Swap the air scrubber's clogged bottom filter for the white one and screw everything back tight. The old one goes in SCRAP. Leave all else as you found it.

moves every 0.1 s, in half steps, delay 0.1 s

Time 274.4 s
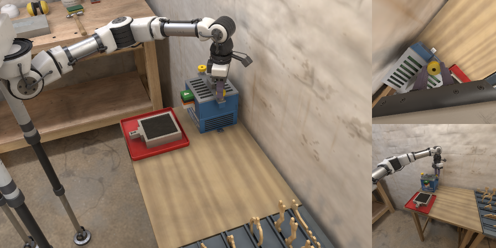C540 R521672490499600500478500402029e441629527

R500500497497484500500
R500500497500448500500
R500500497500408500500
R500500500499388501500e497496503
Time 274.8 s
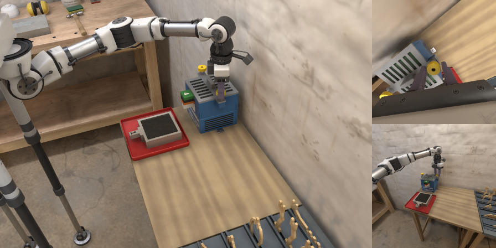C540 R521672489499600500514500401039e441630527

R500500503499386501500
R501498501501386501500
R501500499501386501500e497498500
R500500500501386501500
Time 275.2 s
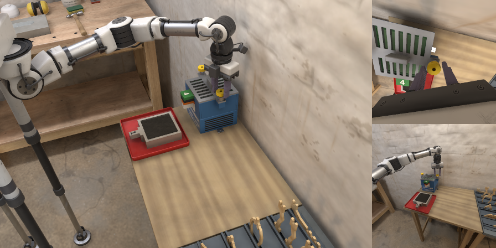C540 R522672489499600499588500453039e441629527

R499500501501386501500e499494501
R500500500501386501500
R500500500501386501500e500496500
R500502500500386500500
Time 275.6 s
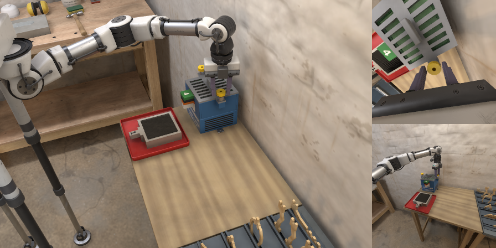C540 R521672489499600499594501534039e441628527

R500500500500394500483e496492504
R500500500501436501500
R500498500500488500500
R501500499499548499500
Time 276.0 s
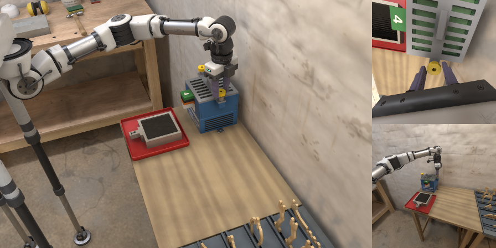C540 R521672489499600499576501565035e440627527

R500500500499590499500
R499500499499610499500e500502500
R499500499499614499500
R499500499499616499500
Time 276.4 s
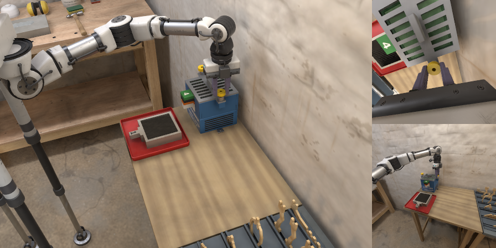C540 R522672490499600499600500498030e440628527

R499500499499616499490e500502500
R499500499499614499500
R499500499499614499500
R499500499499614499500e503504500
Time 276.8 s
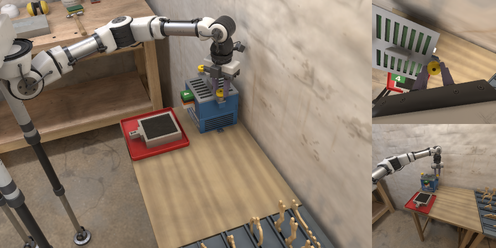C540 R521672490499600499566500425029e441629527

R500500497499614499500
R500502497497614497500e501502501
R501502499497606497510
R501502499496564498500
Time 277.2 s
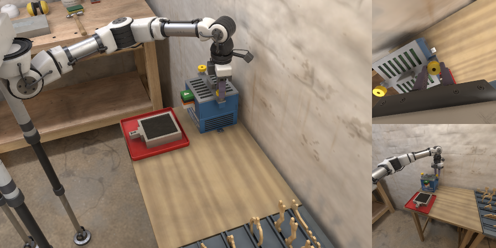C540 R521672490499600500491500400029e441630527

R500500497497512500500
R499500499500452500500e497496503
R500500500500410500500
R500500503500390500500e501496501
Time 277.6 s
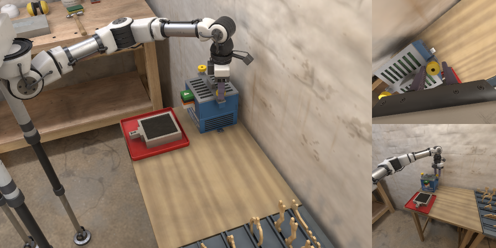C540 R521672489499600499515499401039e441630527

R501500501501386501500
R500500500501386501500e501496499
R500500500501386501500
R500500500501386501500e496494501
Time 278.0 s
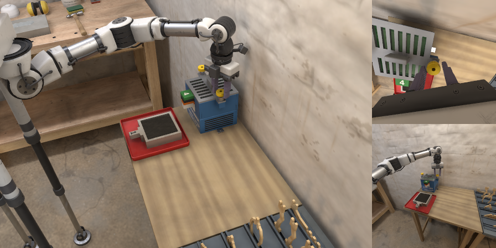C540 R521673490499600499583500444039e441629527

R500500500500386500500
R500498500500386500500e497490503
R500500500501386501500
R500500500501386501500
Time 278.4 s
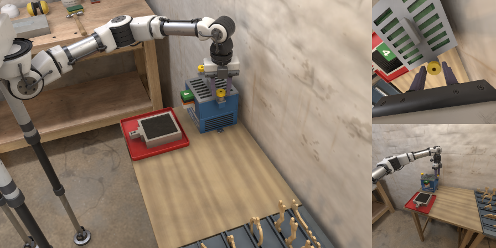C540 R521672490499600499597501524039e440628527

R500502500501394501483e501498499
R500500500500436500500
R500500500500488500500
R500500500500548500500
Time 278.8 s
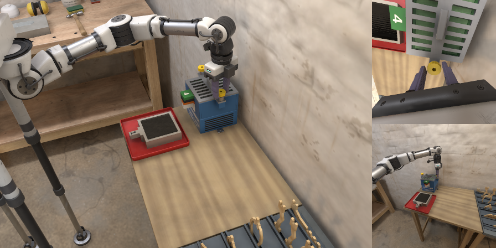C540 R521673490499600499576501565033e440627527

R500500500499590499500e504502499
R499500499499610499500
R499500499499614499500e499500501
R499500499499616499500
